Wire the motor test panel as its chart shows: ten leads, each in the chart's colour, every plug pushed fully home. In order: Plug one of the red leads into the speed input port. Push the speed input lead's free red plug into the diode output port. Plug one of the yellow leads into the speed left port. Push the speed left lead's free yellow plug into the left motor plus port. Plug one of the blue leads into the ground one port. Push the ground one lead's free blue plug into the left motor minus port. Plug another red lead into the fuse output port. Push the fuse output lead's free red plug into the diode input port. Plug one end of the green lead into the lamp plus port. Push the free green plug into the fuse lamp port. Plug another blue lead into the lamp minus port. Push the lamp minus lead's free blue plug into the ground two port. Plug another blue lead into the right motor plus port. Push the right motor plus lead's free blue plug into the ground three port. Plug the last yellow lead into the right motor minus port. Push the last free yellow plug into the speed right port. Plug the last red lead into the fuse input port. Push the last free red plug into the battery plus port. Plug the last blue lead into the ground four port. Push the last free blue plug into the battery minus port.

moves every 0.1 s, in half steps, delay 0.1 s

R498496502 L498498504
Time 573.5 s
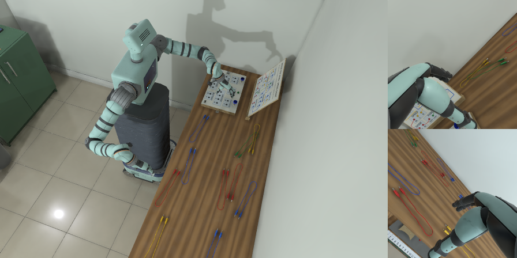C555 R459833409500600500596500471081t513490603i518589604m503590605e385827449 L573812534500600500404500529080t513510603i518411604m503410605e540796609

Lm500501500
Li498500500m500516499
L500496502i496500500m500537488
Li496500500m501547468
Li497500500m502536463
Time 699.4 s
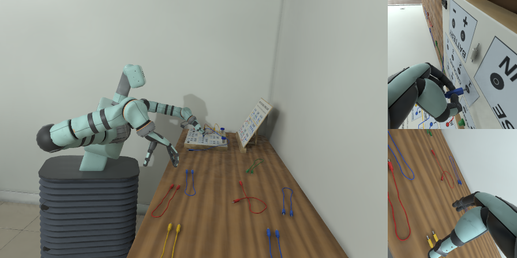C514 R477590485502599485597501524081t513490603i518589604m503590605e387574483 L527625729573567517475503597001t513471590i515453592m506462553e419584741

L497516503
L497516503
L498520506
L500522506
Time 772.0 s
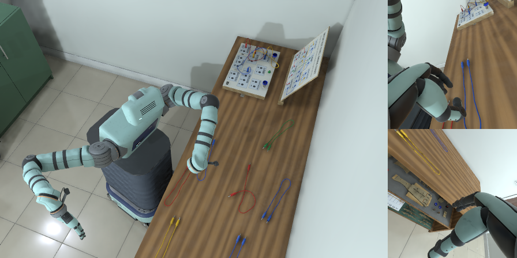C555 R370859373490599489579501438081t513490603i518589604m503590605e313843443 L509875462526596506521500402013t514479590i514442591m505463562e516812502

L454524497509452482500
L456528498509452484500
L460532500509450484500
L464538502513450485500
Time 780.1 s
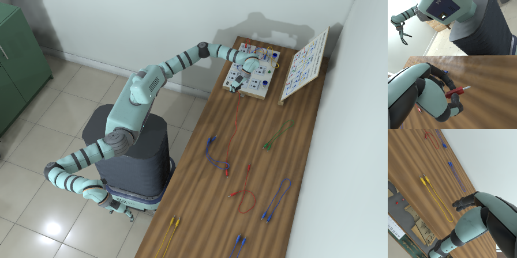C555 R421859389495599486596501472081t513490603i518589604m503590605e342843432 L555869576503600496575500566001t514472590i517453592m505462552e509832622

B484514557
B487511547
B491508535
B494506523
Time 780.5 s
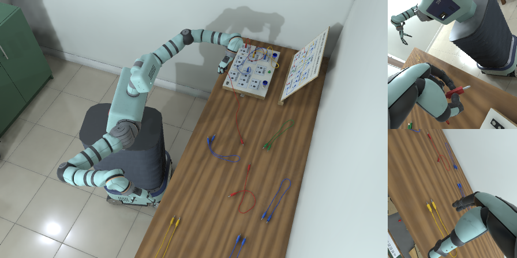C555 R441858403497599485599501490081t513490603i518589604m503590605e356843431 L540869611504600496562500578001t515472590i517453592m505462552e486832648

hold
hold
L498496496
hold
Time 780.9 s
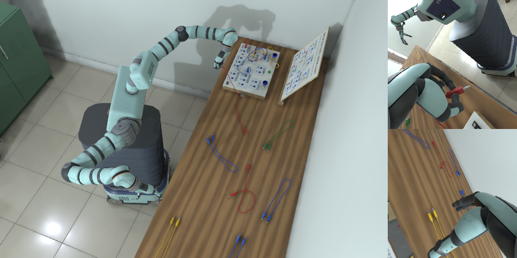C555 R446859407498599485600501494081t513490603i518589604m503590605e359843431 L536869618504600497559500581001t515472590i517453592m505462552e481832653

hold
hold
hold
hold
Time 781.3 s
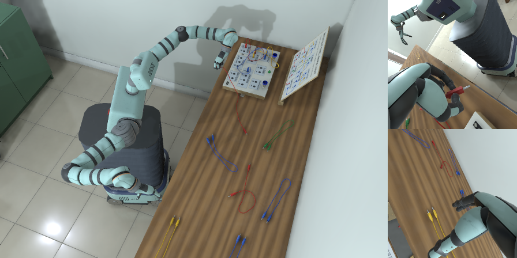C555 R446859406498599485600501494081t513490603i518589604m503590605e359843432 L536869618504600497559500581001t515472590i517453592m505462552e481832653

L511496519496492494500
L528494544493482488500
L542494566489472481500
L556496581487466475500t503487494i501512493
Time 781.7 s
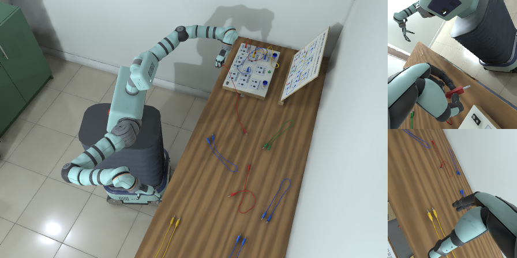C555 R446859406498599485600501494081t513490603i518589604m503590605e359843431 L540868622509599495553500585001t515472590i517453592m505462552e480833654

L563498588488462471500t504485492i502514491
L563502588490460469500t504483490i503516489
L563504586492458467500t503481488i503518487
L564506582494458466500t503479487i505519486
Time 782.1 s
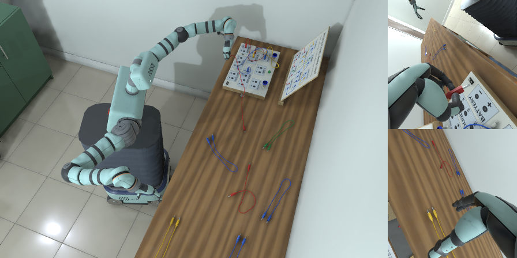C555 R446859406498599485600501494081t513490603i518589604m503590605e359843431 L554869641530595491528501596001t516472590i516454592m505462552e479836656

L560508579498460466500t503477485i505520484
L558512575502460466500
L556516567504458466500
L553518561506458466500
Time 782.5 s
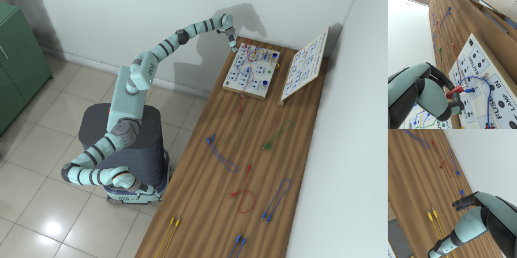C555 R446859406498599485600501494081t513490603i518589604m503590605e359843431 L568871658554584501498500600001t516471590i515454592m505462552e480841656

L543520550506464468500
L532518538506470472500
L519518523505478482500
L509516511505488490500
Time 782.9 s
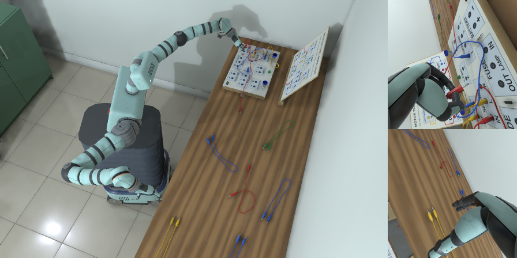C555 R446859406498599485600501494081t513490603i518589604m503590605e359843431 L579876670568570521471500596000t516471590i515454592m505462552e476848660

L504508504502494494500t502479487i505519486
Lt502483490i504516489
Lt501487493i503513492m500499499
Lt500489495i502511494
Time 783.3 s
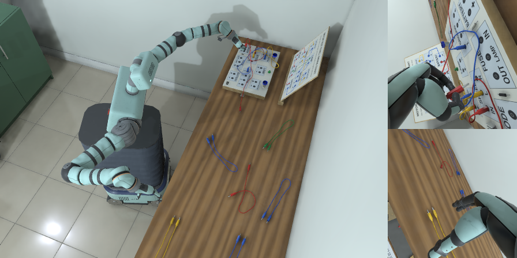C555 R446859406498599485600501494081t513490603i518589604m503590605e359843431 L581878672570567526465500594001t516471590i515453592m505462552e475850662

hold
Lt501489494i502511493m500501501
hold
L496496496
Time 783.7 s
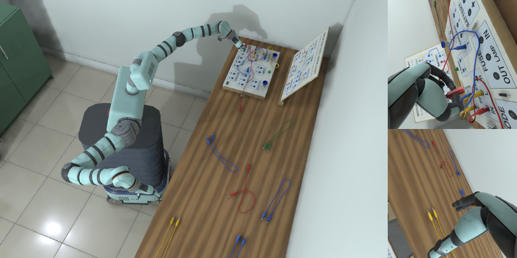C555 R446859406498599485600501494081t513490603i518589604m503590605e359843431 L581878672570567526465500594001t515472591i517453593m505462552e475850662

hold
hold
L498498500
hold
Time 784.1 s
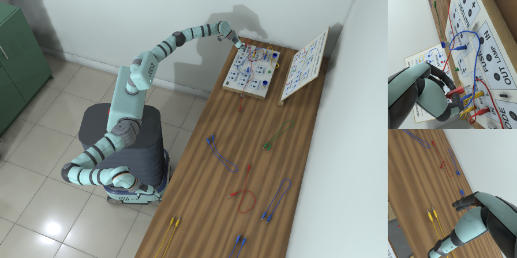C555 R446859406498599485600501494081t513490603i518589604m503590605e359843431 L581878672570567526465500594001t515472591i517453592m505462553e474850662

hold
hold
hold
L490512503496500498500
L486530505492500498500
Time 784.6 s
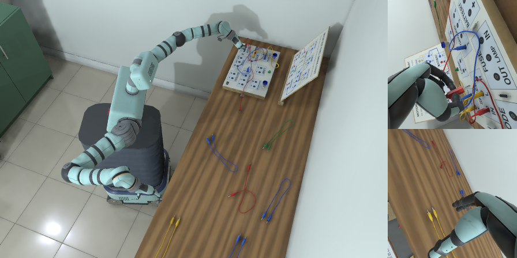C555 R446859406498599485600501494081t513490603i518589604m503590605e359843431 L581878672570567526465500594001t515472591i517453592m505462553e475850662

L490540505492500498500
L494544504
L496536500
L500526496
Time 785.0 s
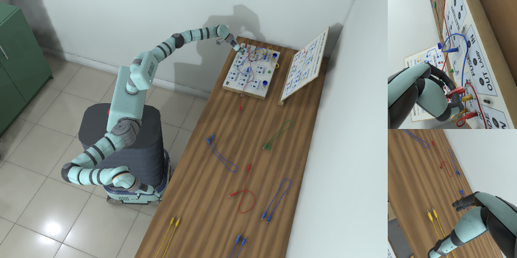C555 R446859407498599485600501494081t513490603i518589604m503590605e359843431 L579887673571567523465505594001t515472591i517453592m505462553e473855663

L504516496
L506506496
L506504494
L504506496
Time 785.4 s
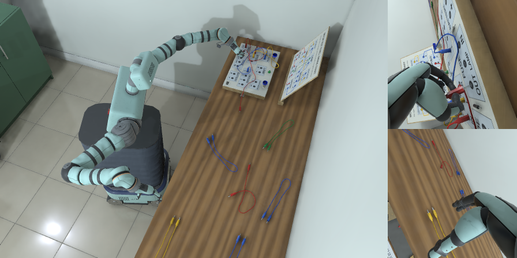C555 R446859406498599485600501494081t513490603i518589604m503590605e359843431 L580892672571567523465505594001t515472591i517453592m505462553e474857662

L496504498
L488500497
L486500497
L488502497t503486493i502513492
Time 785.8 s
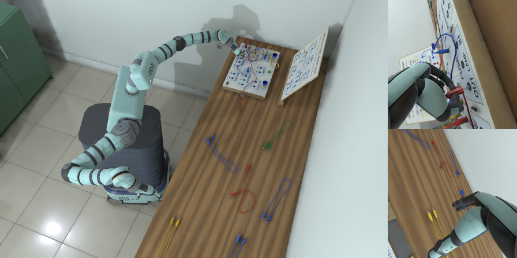C555 R446859406498599485600501494081t513490603i518589604m503590605e359843431 L580893672571567523465505594001t515472591i517453592m505462553e474858662

Lt503483491i502515490
L496500500t504481489i503517488
Lt504479487i504518486
Lt505478485i505520484
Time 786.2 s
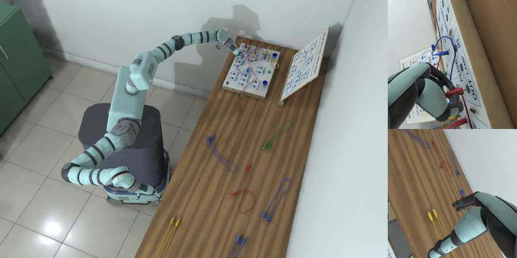C555 R446859406498599485600501494081t513490603i518589604m503590605e359843431 L579894671571567523465505594001t514472590i516453592m505462553e472858663

L496500500t505477484i505521483
L496504500
L494510502
L496514502
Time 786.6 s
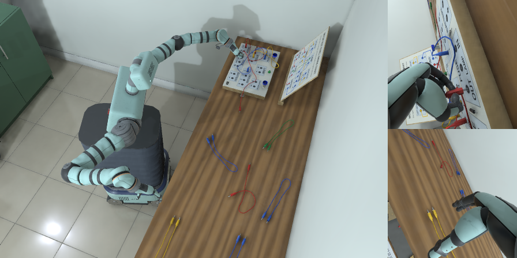C555 R446859406498599485600501494081t513490603i518589604m503590605e359843431 L579894671571567523465505594001t514472590i515453592m505462553e472858663

L498514504
L498518504
L498520504
L498522506
